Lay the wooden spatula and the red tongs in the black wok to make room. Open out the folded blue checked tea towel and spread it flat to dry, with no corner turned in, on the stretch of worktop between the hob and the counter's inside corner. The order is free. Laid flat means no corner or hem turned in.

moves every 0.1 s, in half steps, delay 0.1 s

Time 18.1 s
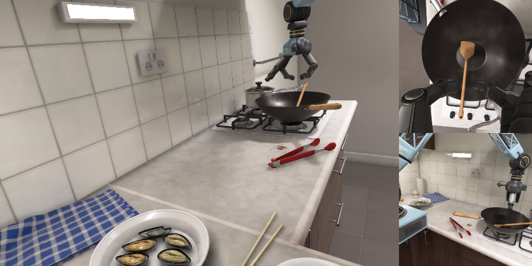C518 R600544533500600500414500551022t500476658i530625657m500521660r470624657e617406442

hold
Rt500493507i500496503m500507506r500496503
Rt500476518i500486511m500527518r500486511
Rt500451521i500475517m500551520r500475517
Rt500441512i500472517m500559511r500473517
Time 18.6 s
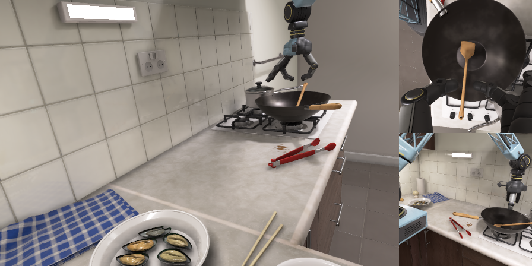C518 R600544534500600500414500551038t500470665i530620661m500530668r470620661e618406442

Rt500456503i500478512m500541501r500478512
Rt500476497i500488505
Rt500489496m500507498r500495502
hold
R498500496t500497498i500499500m500500499r500498500
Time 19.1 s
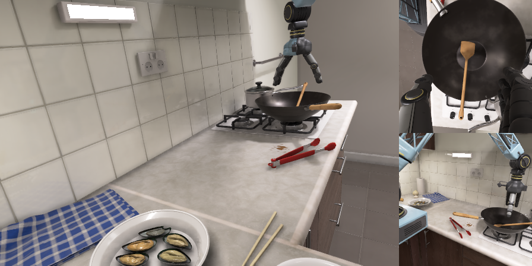C518 R600544534500600500414500551153t500412678i530590678m500588679r470591678e618406442

R487500484500504500500t500502499i500495500m500496499r500495500
R473498467500506500500t500507500i500492500m500492500r500492500
R457496446500508500500t500509500i500490500m500491500r500490500
R444494430500512500500t500510500i500490500m500490500r500490500
R435496421500514500500t500509500i500490500m500490500r500490500
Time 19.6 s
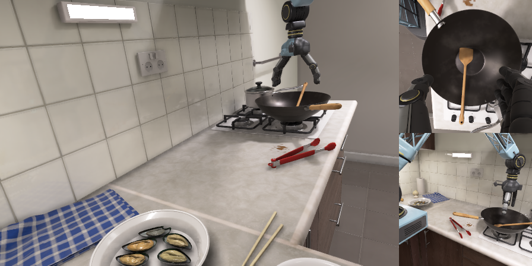C518 R594543527500600500416500554143t500416676i530581678m500582678r470582678e616404438

R433494418500514500500t500507500i500490500m500489500r500490500
R432496416500514500500t500506500i500489500m500489500r500489500
R432494416500514500500t500506500i500489500m500489500r500489500
R432496416498514501500t500507500i500489500m500489500r500489500
R432496416498514501500t500508499i500489500m500489500r500489500
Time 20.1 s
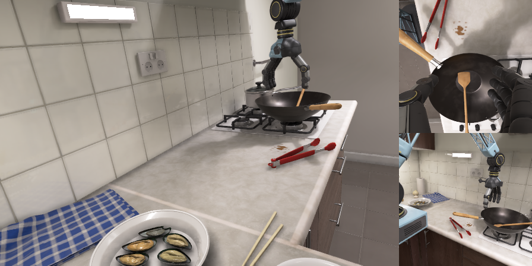C518 R576542504500600500424500565115t500426677i530565678m500565678r470565678e610398423

R435496417498514501500t500509499i500489500m500489500r500489500
R434496415498514501500t500509500i500488500m500489500r500489500
R436498414500514500500t500510500i500488500m500488500r500489500
R442504413500514500500t500510500i500490500m500490500r500489500
R461522410498516501500t500511500i500495500m500495500r500495500
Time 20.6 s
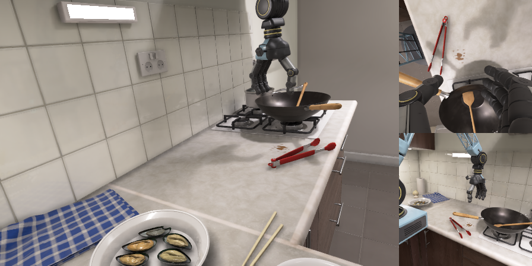C518 R558541481500600500434500575087t500438676i530548678m500548678r470549678e607394410

R481538410498516501500t500510500i500497500m500497500r500496500
R510554417498516501500t500510500i500498500
R531564427498516501500t500501500
R547572439500516500500t500509499i500493499m500493499r500493499
R555574450500514500500t500502500i500499500m500499500r500499500
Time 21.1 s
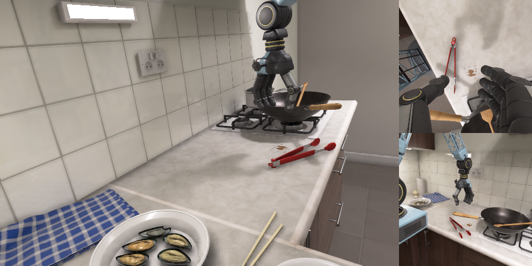C518 R556553458500600500446500584068t500451676i530542678m500542678r470542678e603393404

R560574468498512501500t500505500i500501500
R560572486498512501500
R544568497500508500500
R522562499500504500500
R508552498
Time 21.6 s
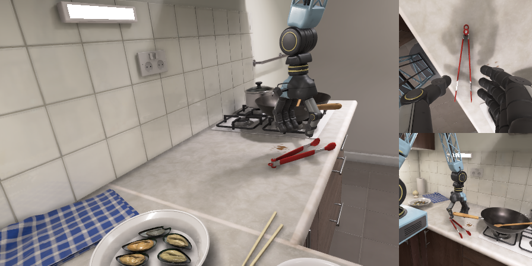C518 R571573451500600500456500590062t500456676i530541678m500541678r470541678e598398412

R503542501
R500524500
R500508500
hold
hold
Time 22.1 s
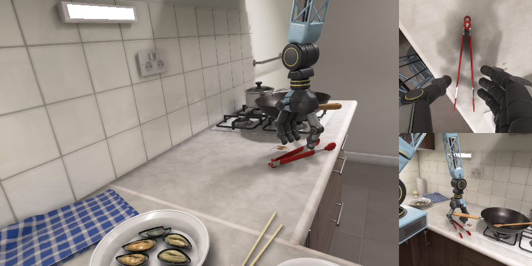C518 R572582451500600500457500590062t500456676i530541678m500541678r470541678e593403420

R498514501
R497530499500498500500
R498534501
R498530501
R500526500
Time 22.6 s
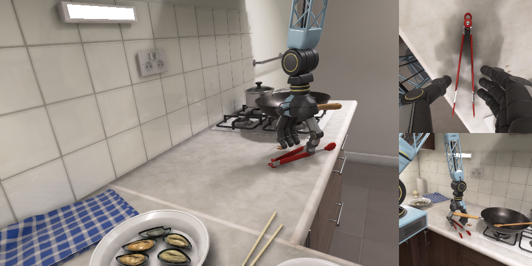C518 R571587451500600500456500590062t500456676i530541678m500541678r470541678e590407424

R500522500
R500514500
hold
hold
Rt500502500i500498500m500498500r500498500
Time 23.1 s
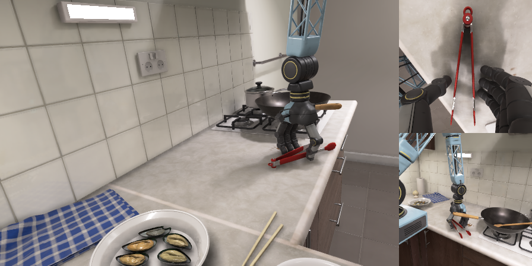C518 R571592451500600500456500590062t500456676i530541678m500541678r470541678e588410428

Rt500505500i500495500m500495500r500494500
Rt500505500m500495500
Rt500506500i500495500m500494500r500494500
Rt500506500i500495500m500494500r500494500
Rt500506500i500495500m500494500r500494500
Rt500506500i500495500m500494500r500499500
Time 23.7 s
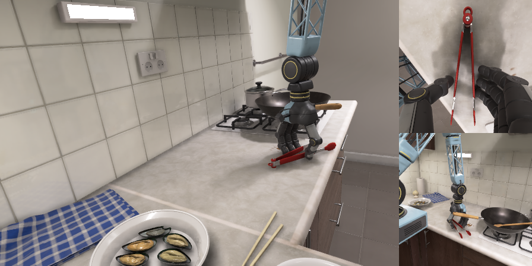C518 R571592451500600500456500590049t500462676i530535678m500534678r470534679e588410428

Rt500502500i500495500m500494500
Ri500495500m500494500
Rt500500499i500495500m500499499
Ri500495500m500500499
Ri500495500
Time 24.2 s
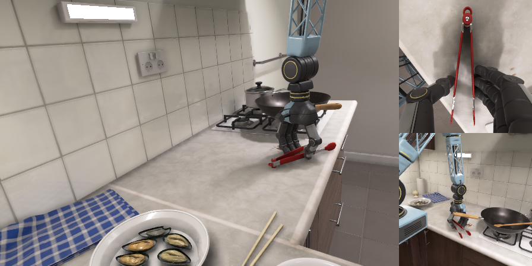C518 R571592451500600500456500590041t500465676i530528678m500529679r470533679e588410428

Ri500495500
Ri500499500r500498499
Rt500507499i500498499m500497500r500496499
Rt500512497i500496498m500495499r500493498
Rt500515496i500494498m500493498r500492498
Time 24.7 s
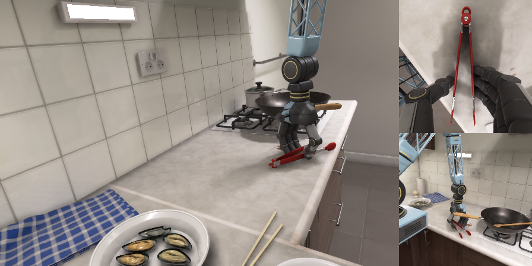C518 R571592451500600500456500590042t500464676i530524678m500529678r470532678e588410428

Ri500494498
Rt500510498i500492498m500493499r500493499
Ri500492498m500493499r500494499
Rr500494499
Rt500507499i500493499m500494499r500495500
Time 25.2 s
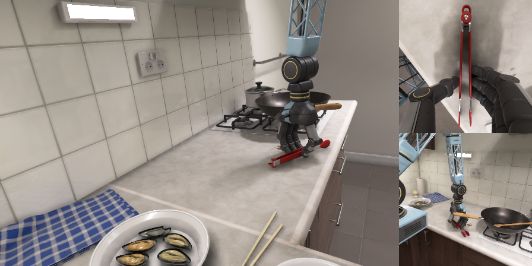C518 R571592451500600500456500590022t500476674i530519676m500521677r470524677e588410428

hold
Rt500507498i500494499m500495499r500496499
Rt500507498i500494499m500495499r500495499
Rt500507498i500494499
Rt500505499i500496499m500497500r500497500
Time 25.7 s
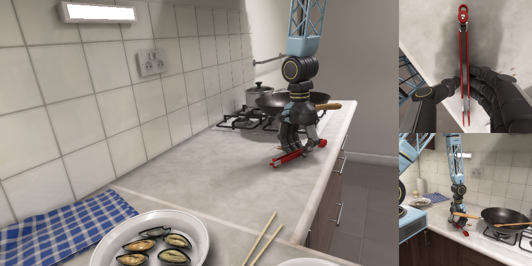C518 R571592451500600500456500590015t500479674i530514676m500517676r470520677e588410428

Rt500503499r500499500
R500498500t500503500r500498500
R500488500i500497500m500497500
R497474499
R486460499502500499500t500505498i500496499
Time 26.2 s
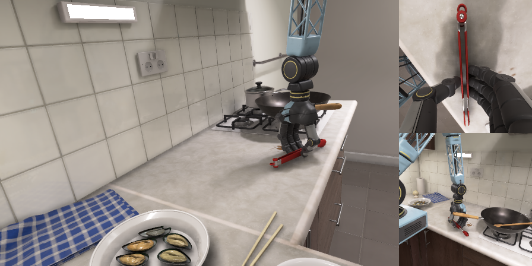C518 R571591451500600500456500590014t500479675i530513677m500516677r470519677e588410427

R474454498t500506499i500495499m500496499r500497500
R470456498t500508497r500496499
R477466499t500509497i500495498m500495498
R487482500t500509497i500495498m500495498r500495498
R496494500i500495498
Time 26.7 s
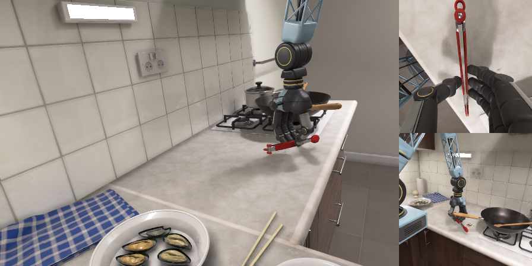C518 R566580450500600500456500590010t500481674i530511677m500515677r470518677e590403416

Ri500495498m500494498r500495498
Rt500507498r500495499
R498498501
R480488501501504497500t500508497
R461476503501508497500i500494499m500494498
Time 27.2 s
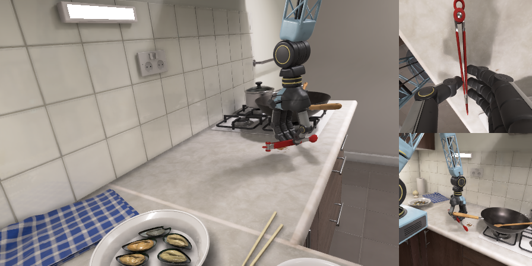C518 R565580451500600500456500590008t500482674i530510676m500513677r470516677e590403415

R437462504502512495500e477496458
R425450508502518490500e473498449
R426434519503520489500e478498446
R435422528505520488500e488494452
R453412539503520489500e496492463
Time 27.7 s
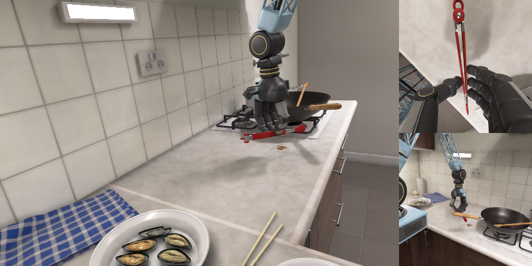C518 R549568453507600501469501595008t500482674i530509677m500513677r470516677e585402404

R468410546503520489500e503492476
R485414556504522491500
R502424567502524492500
R526446579501522493500
R546472586500520496500
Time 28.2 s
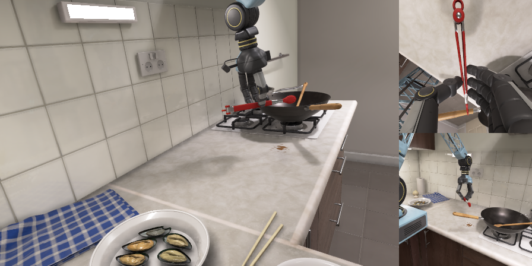C518 R542545467516599502489500599008t500482674i530509677m500513677r470516677e586400399

R561490588501520497500
R567500587502520499500
R568504584502518499500
R568504584500518500500
R568504584500518500500
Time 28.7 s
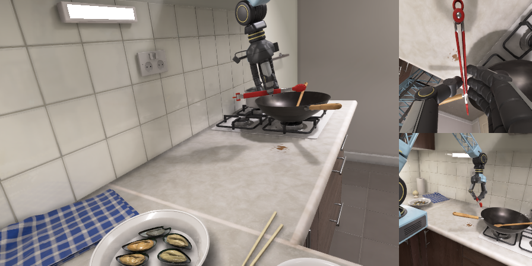C518 R556542488518598499506500600008t500482674i530509677m500513677r470516677e587403410

R568504584502518499500
R568504584502518499500
R568502584503516501500
R568504584503516501500
R565508579500518500500
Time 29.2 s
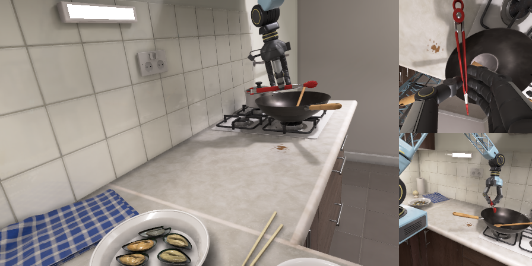C518 R576543513518598496524500597008t500482674i530509677m500513677r470516677e588408425

R556518570500516500500
R545528560502512499500
R529540537502508499500
R513548516
R504548503
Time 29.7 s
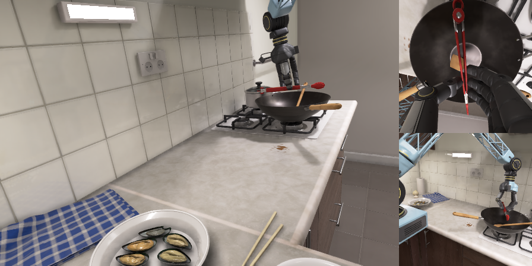C518 R590549530517598493537500593008t500482674i530509677m500513677r470516677e589417440

R502540499t500509497i500494497m500493497
R500522500
hold
hold
hold
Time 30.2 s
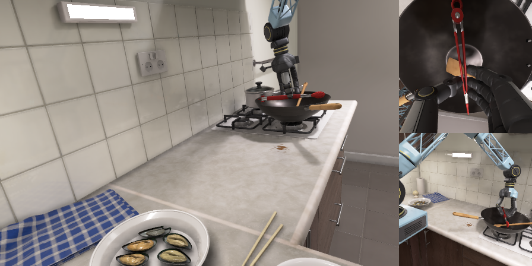C518 R590558531517598494537500593008t500482675i530509677m500513677r470516677e587421443

hold
R500502500
R500508500
R500510500
R500510500499500503500
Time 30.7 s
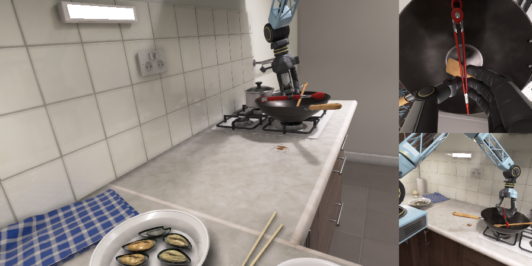C518 R590559531517598494537500593008t500482675i530509677m500513677r470516677e587421443

R502508499
R502508499
R499510498
R499510498
R500510500
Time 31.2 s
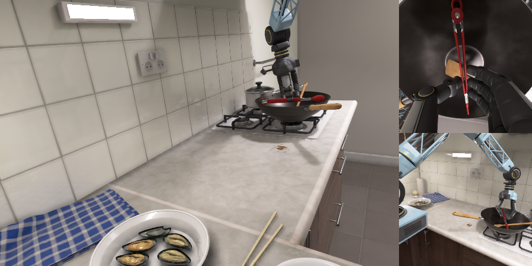C518 R590562531516599493537500593008t500482675i530509677m500513677r470516677e587422445

R500508500
R500510500
R502510499
R500498500
hold
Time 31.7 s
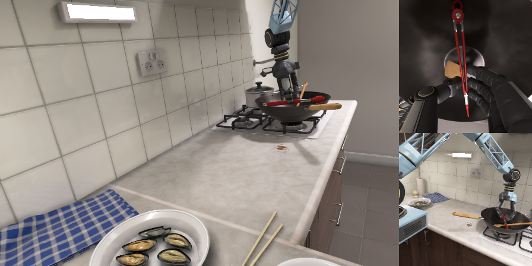C518 R590564531516598493537500593008t500482675i530509677m500513677r470516677e586423446

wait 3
R502498499
R502500499t500508497i500495498m500494498
Rt500503499i500498499m500498499r500498499
Rt500499500i500501500m500501500r500501500
hold
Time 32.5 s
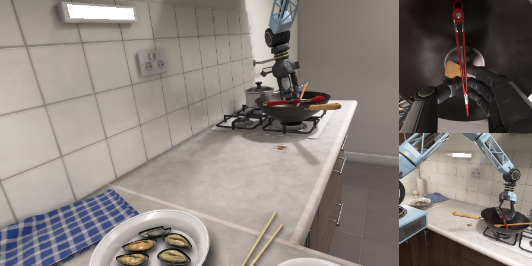C518 R590564531516598493537500593008t500482675i530509677m500513677r470516677e586423445

Rt500499500m500501500r500501500
Ri500500499r500501500
Rt500499500i500502500m500502500r500502500
Rt500495500i500508500m500507500r500506500
Rt500489500i500515500m500513500r500511500
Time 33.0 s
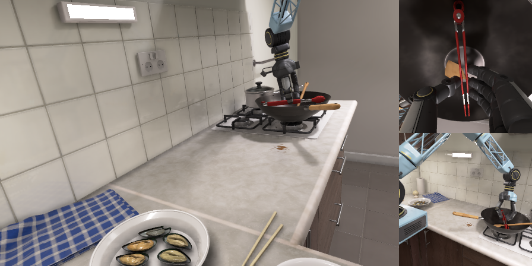C518 R590564531516598493537500593016t500478675i530513678m500517677r470519677e586423445

Rt500485499i500519500m500516500r500515500
Rt500483499i500517500m500514500r500513500
Rt500483499i500512500m500510500r500509500
Rt500486500m500505501r500504501
Rt500491500
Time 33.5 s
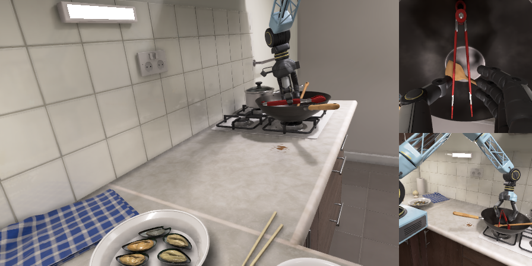C518 R590564531516599493537500593056t500456675i530535678m500535677r470536677e587423446

Rt500502501
Rt500508501
Rt500509501
hold
Rt500504500
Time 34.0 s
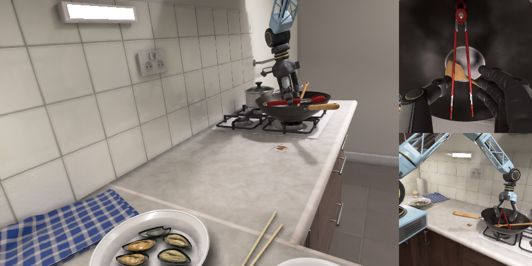C518 R590564531516599493537500593055t500458676i530536678m500536678r470537678e586423446

Rt500504500
hold
Rt500504500
hold
hold
R498484501
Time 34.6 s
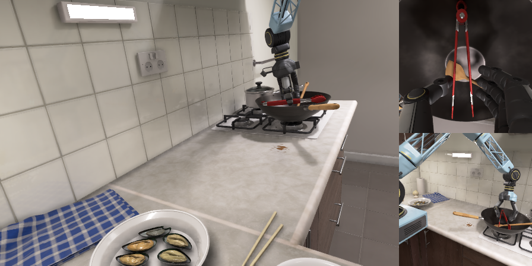C518 R590564531516599493537500593053t500461676i530536678m500536678r470537678e586423445

R496468502t500503499
R492456498502502504500t500503499
R489448492504500507500t500500499
R487442484506500515500t500499500
R488440477506500520500
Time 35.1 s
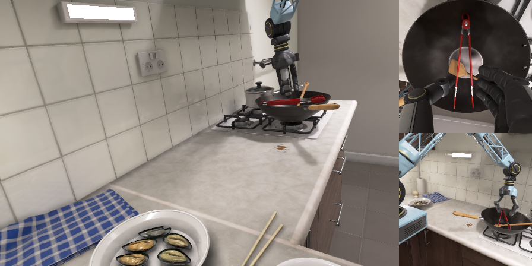C518 R588553530512599496537500593050t500463675i530536678m500536678r470537678e589418441

R490450478507500517500
R492466486505500513500
R494484492
hold
R500500500500500500500
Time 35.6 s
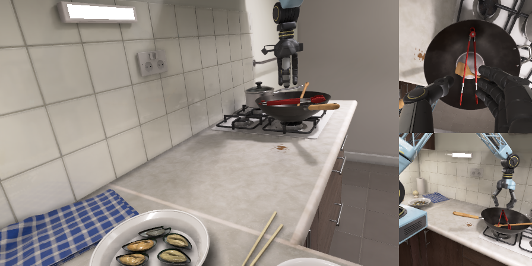C518 R586544526500600500537500593051t500462676i530536678m500536678r470537678e599407433

hold
Rt500499501i500501501
Rt500491503i500514503m500508502r500512502
Rt500474505i500536504m500525504r500536502
Rt500458503i500565491m500540502r500560495
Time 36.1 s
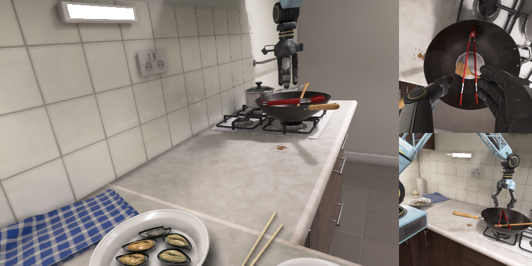C518 R586544526500600500537500593060t500458677i530544680m500541680r470543680e599407433

Rt500455498i500565483m500540499r500569481
Rt500469496i500545481m500531495r500545483
Ri500523486m500517496r500522487
Rt500490497i500512490r500514489
Rt500495498i500511490r500510492
